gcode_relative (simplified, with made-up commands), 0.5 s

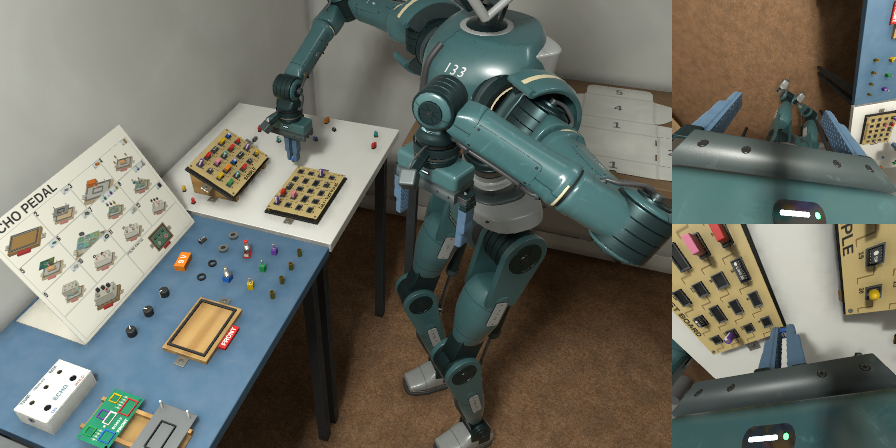R 363 -368 909, 1 -2 -100, 68 -73 2, 9. L 292 338 1209, 0 0 -100, 43 -90 0, 110. Base. Camera 628 986 1817, -20 -74 -65, -95 30 -4

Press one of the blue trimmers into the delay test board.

T1 G91 G1 X-6.1 Y18.9 Z-2.5 A0.3 B0.2 C7.1 S0.5
